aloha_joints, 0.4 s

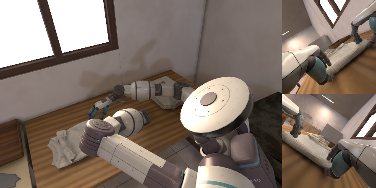R joints 94 58 -58 86 126 -40 -59, 864 -264 35, 29 44 -85, 46 72 53, 30, tips 21 33 153, 30 83 155, 6 83 155. L joints 140 -5 -118 103 55 -115 141, 700 -133 36, 43 32 -84, -68 -49 -54, 30, tips 21 -32 153, 30 -83 155, 6 -83 154. Torso joints 280. Base. Camera 208 575 962, 29 -76 -58, -94 -33 -3
[2.437, -0.089, -2.051, 1.802, 0.962, -2.015, 2.460, 0.25, 0.021, -0.032, 0.153, 0.030, -0.083, 0.155, 0.006, -0.083, 0.154, 1.640, 1.012, -1.019, 1.508, 2.204, -0.706, -1.030, 0.25, 0.021, 0.033, 0.153, 0.030, 0.083, 0.155, 0.006, 0.083, 0.155, 0.280, 0.000, 0.000, 0.000]

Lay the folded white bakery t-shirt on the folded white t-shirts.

[2.436, -0.086, -2.054, 1.802, 0.959, -2.012, 2.459, 0.19, 0.021, -0.037, 0.153, 0.030, -0.078, 0.155, 0.006, -0.079, 0.154, 1.642, 1.006, -1.020, 1.505, 2.200, -0.704, -1.027, 0.19, 0.021, 0.037, 0.153, 0.030, 0.077, 0.155, 0.006, 0.078, 0.155, 0.280, 0.000, 0.000, 0.000]
